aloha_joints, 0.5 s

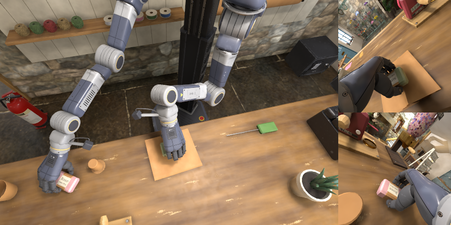R joints -7 63 -9 20 11 -28 -3, 800 -75 926, 30 7 -95, 93 19 31, 51, tips 15 12 124, 21 77 125, 4 78 125, -12 77 122, -28 74 109. L joints 5 23 -25 102 -25 -105 56, 489 196 946, 0 0 -100, -69 -73 0, 49, tips 15 -13 124, 21 -76 125, 4 -77 126, -13 -76 122, -28 -84 109. Torso joints 642. Camera 660 306 1608, -41 -26 -87, -53 85 0
[0.089, 0.393, -0.442, 1.780, -0.439, -1.833, 0.978, 0.51, 0.015, -0.013, 0.124, 0.021, -0.076, 0.125, 0.004, -0.077, 0.126, -0.013, -0.076, 0.122, -0.028, -0.084, 0.109, -0.125, 1.099, -0.148, 0.351, 0.184, -0.487, -0.058, 0.53, 0.015, 0.012, 0.124, 0.021, 0.077, 0.125, 0.004, 0.078, 0.125, -0.012, 0.077, 0.122, -0.028, 0.074, 0.109, 0.642]

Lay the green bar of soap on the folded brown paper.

[0.096, 0.348, -0.444, 1.745, -0.450, -1.760, 1.004, 0.35, 0.015, -0.037, 0.120, 0.021, -0.063, 0.123, 0.004, -0.069, 0.124, -0.012, -0.073, 0.122, -0.028, -0.084, 0.109, -0.125, 1.098, -0.148, 0.351, 0.186, -0.485, -0.059, 0.38, 0.016, 0.040, 0.119, 0.021, 0.062, 0.123, 0.004, 0.068, 0.123, -0.012, 0.073, 0.121, -0.028, 0.073, 0.109, 0.642]
